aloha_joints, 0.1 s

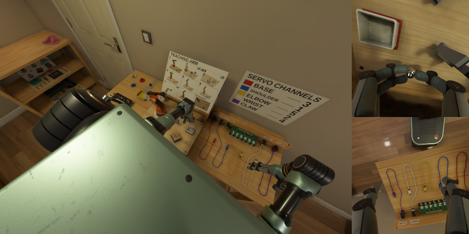R joints 5 0 107 0 -112 -90, 433 -238 221, 0 0 -100, 0 100 0, 126, tips 0 -75 146, 12 74 147, -12 74 147. L joints 19 6 53 4 -66 -71, 520 305 31, 11 5 -99, -37 93 0, 11, tips 0 16 129, 12 -12 130, -12 -13 131. Torso joints 945. Base. Camera 105 46 879, 38 34 -86, 66 -75 0
[0.326, 0.106, 0.932, 0.063, -1.143, -1.246, 0.09, 0.000, 0.016, 0.129, 0.012, -0.012, 0.130, -0.012, -0.013, 0.131, 0.085, 0.001, 1.872, 0.000, -1.957, -1.571, 1.00, 0.000, -0.075, 0.146, 0.012, 0.074, 0.147, -0.012, 0.074, 0.147, 0.945, 0.000, 0.000, 0.000]

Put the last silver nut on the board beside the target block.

[0.213, 0.103, 1.192, 0.082, -1.294, -1.378, 0.00, 0.000, 0.013, 0.128, 0.012, -0.010, 0.129, -0.012, -0.009, 0.130, 0.085, 0.001, 1.872, 0.000, -1.956, -1.571, 1.00, 0.000, -0.075, 0.146, 0.012, 0.074, 0.147, -0.012, 0.074, 0.147, 0.945, 0.000, 0.000, 0.000]
